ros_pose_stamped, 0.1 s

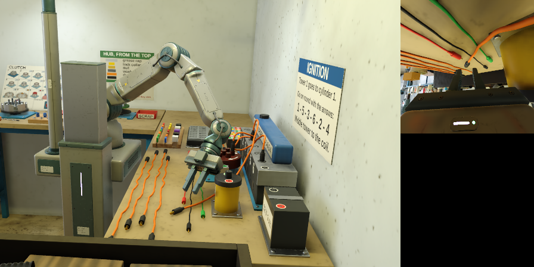R -370 -417 56, -69 33 -64, -42 -91 -1, 25. Base. Camera -1422 -523 512, 96 8 -26, 9 -99 4
pose: {position: {x: -0.3700, y: -0.4169, z: 0.0564}, orientation: {x: -0.885, y: 0.195, z: 0.412, w: 0.095}}
gripper: {position: 0.0248}
base: {forward: 0.0000, left: 0.0000, turn_left: 0.000}

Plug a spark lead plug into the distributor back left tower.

pose: {position: {x: -0.3768, y: -0.4136, z: 0.0522}, orientation: {x: -0.885, y: 0.195, z: 0.412, w: 0.095}}
